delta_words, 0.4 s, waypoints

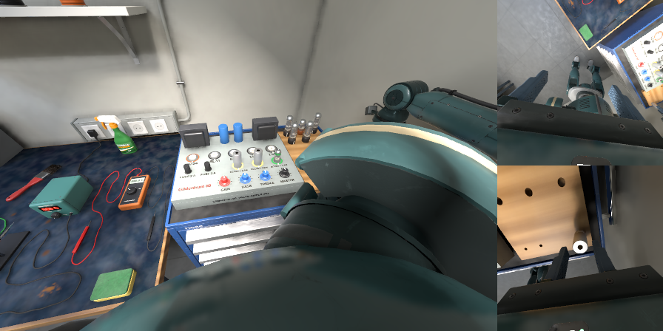R 364 363 390, 0 100 0, 98 0 17, 43. L -344 -33 25, 0 100 0, 65 0 76, 110. Base. Head -49 44. Camera 458, 0 70 71, 100 0 0

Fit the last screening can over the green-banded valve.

R down 33 L right 0 B500500500 E501500
